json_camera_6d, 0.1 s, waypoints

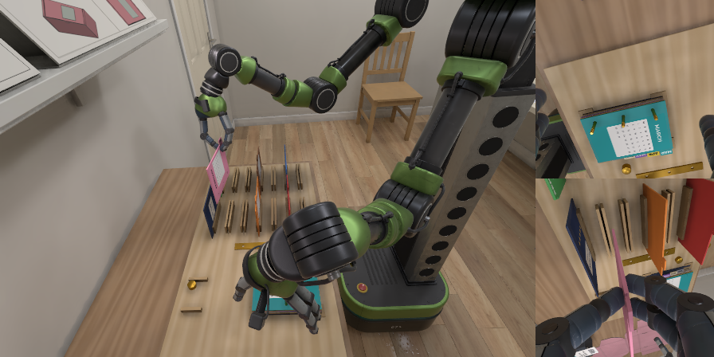R -138 -94 786, 21 95 22, 97 -16 -20, 0, tips 0 -7 145, 12 7 146, -12 8 146. L 13 236 492, 8 77 63, -94 -16 31, 126, tips 0 75 145, 12 -74 147, -12 -74 147. Base. Camera 1452, -7 -78 -62
{"right": {"position": [-0.138, -0.094, 0.786], "rotation": [0.150, -0.257, 0.955, 0.967, -0.164, -0.196], "gripper": 0.000, "thumb": [0.000, -0.007, 0.145], "index": [0.012, 0.007, 0.146], "middle": [-0.012, 0.008, 0.146]}, "left": {"position": [0.013, 0.236, 0.492], "rotation": [-0.343, 0.614, -0.711, -0.936, -0.163, 0.311], "gripper": 0.126, "thumb": [0.000, 0.075, 0.145], "index": [0.012, -0.074, 0.147], "middle": [-0.012, -0.074, 0.147]}, "base": [0.000, 0.000, 0.000]}

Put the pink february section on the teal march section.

{"right": {"position": [-0.082, -0.113, 0.707], "rotation": [0.481, -0.046, 0.876, 0.845, -0.243, -0.476], "gripper": 0.000, "thumb": [0.000, 0.012, 0.135], "index": [0.012, -0.010, 0.139], "middle": [-0.012, -0.007, 0.139]}, "left": {"position": [0.013, 0.236, 0.492], "rotation": [-0.348, 0.614, -0.708, -0.935, -0.168, 0.313], "gripper": 0.126, "thumb": [0.000, 0.075, 0.145], "index": [0.012, -0.074, 0.147], "middle": [-0.012, -0.074, 0.147]}, "base": [0.000, 0.000, 0.000]}
